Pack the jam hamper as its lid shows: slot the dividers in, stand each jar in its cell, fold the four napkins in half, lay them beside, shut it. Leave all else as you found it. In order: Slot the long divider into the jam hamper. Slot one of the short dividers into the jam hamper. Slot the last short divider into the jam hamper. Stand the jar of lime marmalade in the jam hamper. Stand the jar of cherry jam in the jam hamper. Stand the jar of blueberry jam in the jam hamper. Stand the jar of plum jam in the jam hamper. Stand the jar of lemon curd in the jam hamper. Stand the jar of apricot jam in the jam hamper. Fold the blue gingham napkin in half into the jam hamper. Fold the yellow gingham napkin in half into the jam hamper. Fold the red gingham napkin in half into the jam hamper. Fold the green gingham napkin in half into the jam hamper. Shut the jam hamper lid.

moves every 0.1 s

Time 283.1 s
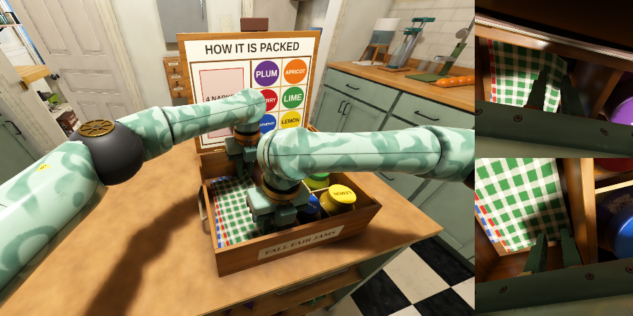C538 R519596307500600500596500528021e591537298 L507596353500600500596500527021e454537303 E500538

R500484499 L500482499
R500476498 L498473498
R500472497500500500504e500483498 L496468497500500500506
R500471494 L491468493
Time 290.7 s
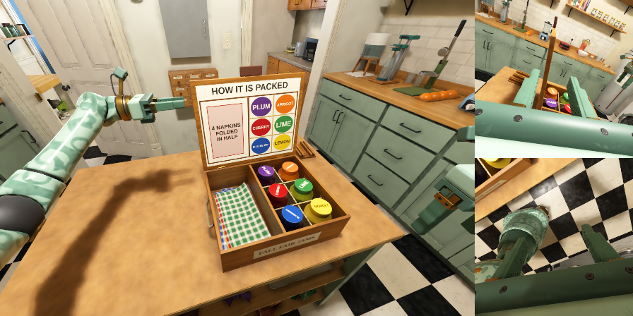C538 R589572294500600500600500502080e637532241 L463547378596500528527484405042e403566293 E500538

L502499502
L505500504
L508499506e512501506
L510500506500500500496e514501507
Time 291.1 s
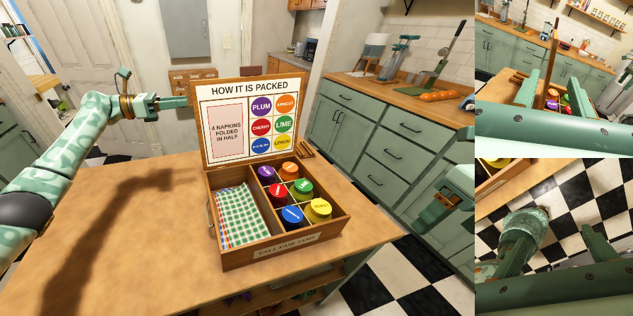C538 R589572294500600500600500502080e637532241 L465547380596500527527484405041e406566295 E500538

L512500506
L511499505
L511499504
L512499504500500500487
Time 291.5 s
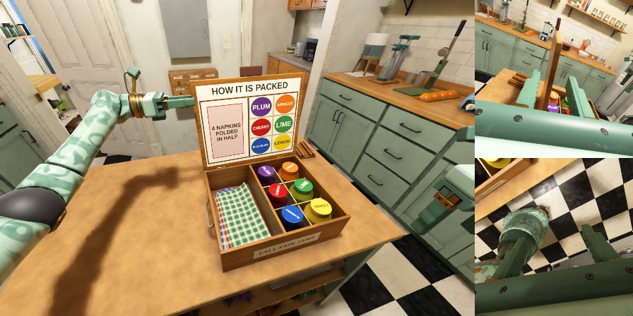C538 R589572294500600500600500502080e637532241 L470547382596500527527484405026e410565297 E500538

L513500504
L511499504500499500495
L508499502
L506499501
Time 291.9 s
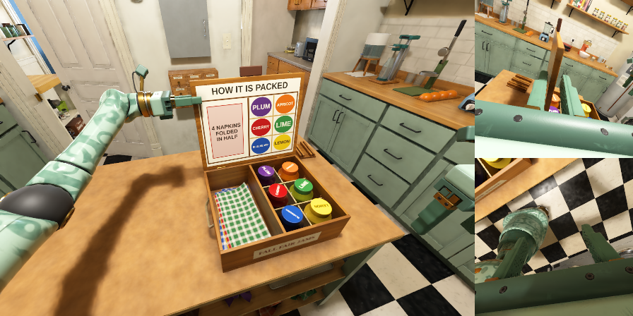C538 R589572294500600500600500502080e637532241 L474547384596500528527484405020e413565299 E500538

hold
hold
hold
hold
L501499495503500501500
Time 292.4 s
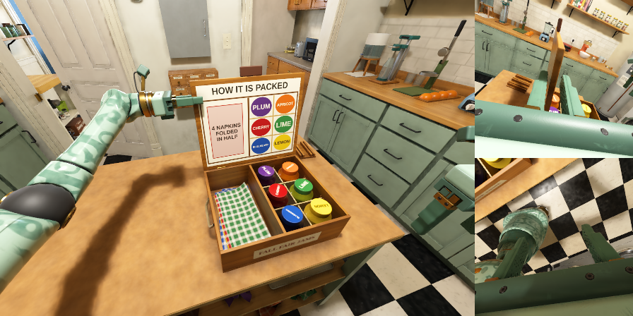C538 R589572294500600500600500502080e637532241 L475547384596500528528484405020e414565299 E500538

L503499489506501502500
L504498483508501502500
L506497479510500503500
L507498477511500503500
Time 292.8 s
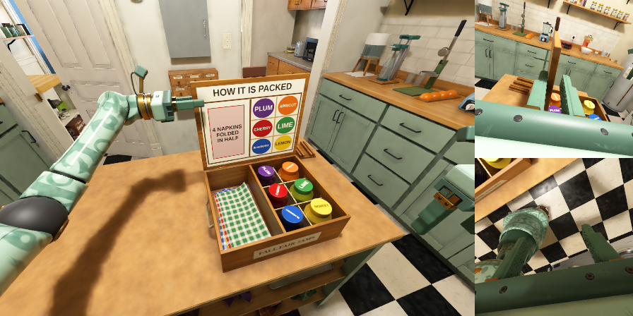C538 R589572294500600500600500502080e637532241 L477546378596500528528495404020e410570295 E500538

L506499477512500503500
L506501478512501503500
L506501478511501503500
L507502477511501503500
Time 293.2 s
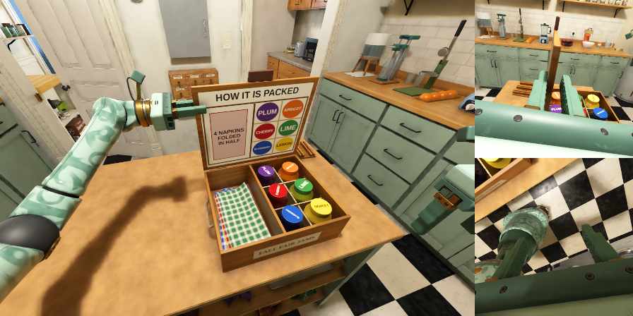C538 R589572294500600500600500502080e637532241 L479546369596500528528513405020e406576290 E500538

L507503477511500503500
L507504477511500503500
L507505477512501504500
L507506477512501504500e492511487
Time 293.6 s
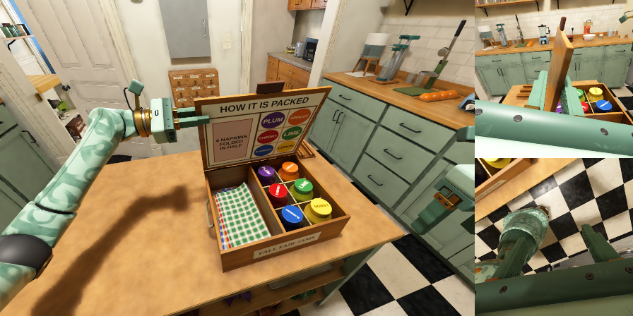C538 R589572294500600500600500502080e637532241 L482548359596500528527530408020e403582285 E500538

L506507477511500503500
L506509477511501503500
L506509478511502504500
L507510479511502504500
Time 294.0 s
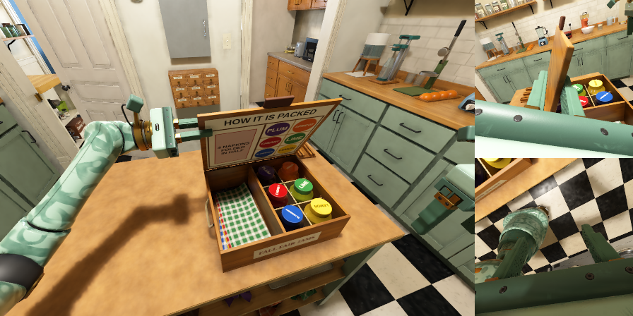C538 R589572294500600500600500502080e637532241 L485552348596501527523548415020e401586279 E500538

L507511480510503504503
L506511481509504505500
L505511482509505506500
L505512483509505507500
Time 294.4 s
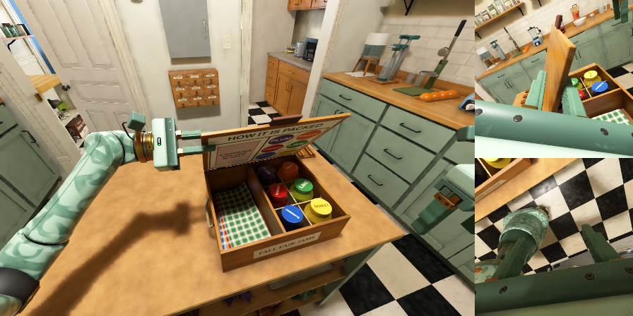C538 R589572294500600500600500502080e637532241 L487557340597504522515561422023e400590276 E500538

L505513483509506507500
L505514484508506507500
L505515485508505507503
L505515485508504507500
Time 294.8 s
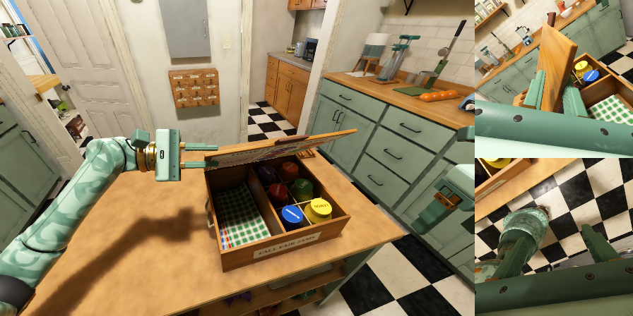C538 R589572294500600500600500502080e637532241 L489562335598511516504570428026e399591274 E500538

L505515485508505507500
L504515486508505508500
L504516487508504508500
L504517488508504508500
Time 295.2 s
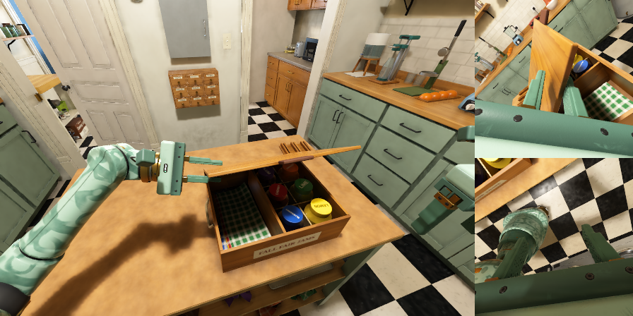C538 R589572294500600500600500502080e637532241 L491570328597521512490578438027e398592272 E500538

L504517488508504508503
L504518489508503508500
L504518489508503508500
L503518490508503508500
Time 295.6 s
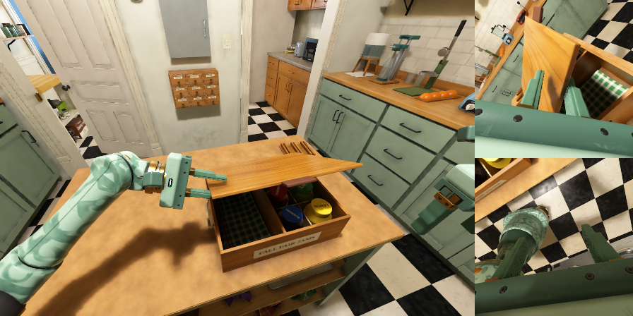C538 R589572294500600500600500502080e637532241 L493577323594531511478583449030e398593270 E500538

L503518491508503508500
L503520492508503508500
L503520492508503509500
L502520493507502509503
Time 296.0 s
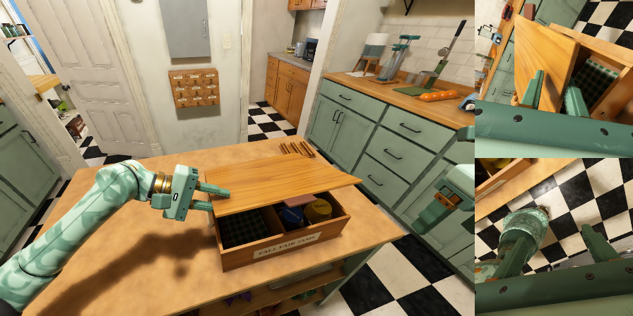C538 R589572294500600500600500502080e637532241 L494586320590541511466585460030e397594268 E500538

L502519494507502508500
L502518494507502508500
L502516495507502507500
L501513497505501506500
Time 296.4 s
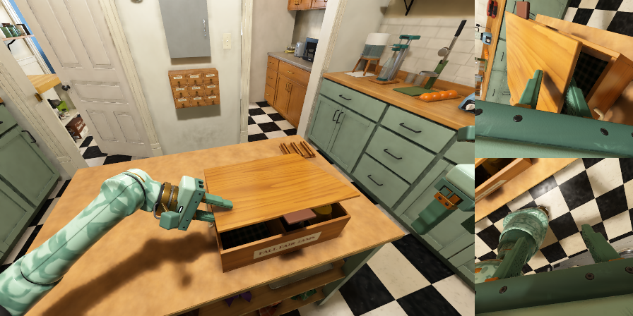C538 R589572294500600500600500502080e638532241 L495594318586550514456584469034e397595267 E500538

L501510497504501505500
L501505498
hold
hold
hold
